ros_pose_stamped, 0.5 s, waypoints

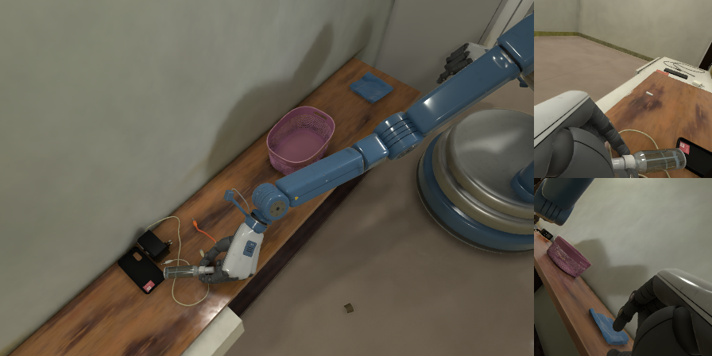R 317 202 88, 35 54 -77, 30 71 64, 12, tips 21 43 176, 31 90 178, 2 62 106, -14 57 94, -30 55 84. L 62 1278 32, 29 67 -68, 92 -40 0, 7, tips 21 -47 177, 22 -86 178, 9 -64 89, -15 -61 79, -31 -59 72. Camera -334 1273 1038, 49 -24 -84, -45 -89 -1
right_pose: {position: {x: 0.3167, y: 0.2021, z: 0.0876}, orientation: {x: 0.206, y: 0.917, z: 0.320, w: 0.119}}
right_gripper: {position: 0.0119}
right_thumb: {thumb_x: 0.0212, thumb_y: 0.0431, thumb_z: 0.1763}
right_index: {index_x: 0.0308, index_y: 0.0903, index_z: 0.1778}
right_middle: {middle_x: 0.0017, middle_y: 0.0622, middle_z: 0.1056}
right_ring: {ring_x: -0.0144, ring_y: 0.0569, ring_z: 0.0940}
right_little: {little_x: -0.0303, little_y: 0.0553, little_z: 0.0844}
left_pose: {position: {x: 0.0625, y: 1.2778, z: 0.0325}, orientation: {x: -0.766, y: -0.503, z: -0.335, w: 0.220}}
left_gripper: {position: 0.0066}
left_thumb: {thumb_x: 0.0206, thumb_y: -0.0472, thumb_z: 0.1770}
left_index: {index_x: 0.0219, index_y: -0.0862, index_z: 0.1781}
left_middle: {middle_x: 0.0089, middle_y: -0.0641, middle_z: 0.0890}
left_ring: {ring_x: -0.0146, ring_y: -0.0610, ring_z: 0.0793}
left_little: {little_x: -0.0311, little_y: -0.0592, little_z: 0.0718}

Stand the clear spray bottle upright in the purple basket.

right_pose: {position: {x: 0.3167, y: 0.2020, z: 0.0876}, orientation: {x: 0.209, y: 0.917, z: 0.317, w: 0.120}}
right_gripper: {position: 0.0116}
right_thumb: {thumb_x: 0.0212, thumb_y: 0.0432, thumb_z: 0.1763}
right_index: {index_x: 0.0298, index_y: 0.0898, index_z: 0.1778}
right_middle: {middle_x: 0.0014, middle_y: 0.0623, middle_z: 0.1051}
right_ring: {ring_x: -0.0147, ring_y: 0.0571, ring_z: 0.0936}
right_little: {little_x: -0.0299, little_y: 0.0556, little_z: 0.0838}
left_pose: {position: {x: 0.0648, y: 1.2814, z: 0.0607}, orientation: {x: -0.765, y: -0.503, z: -0.336, w: 0.220}}
left_gripper: {position: 0.0000}
left_thumb: {thumb_x: 0.0227, thumb_y: -0.0641, thumb_z: 0.1722}
left_index: {index_x: 0.0241, index_y: -0.0709, index_z: 0.1735}
left_middle: {middle_x: 0.0096, middle_y: -0.0634, middle_z: 0.0887}
left_ring: {ring_x: -0.0149, ring_y: -0.0615, ring_z: 0.0790}
left_little: {little_x: -0.0304, little_y: -0.0591, little_z: 0.0718}
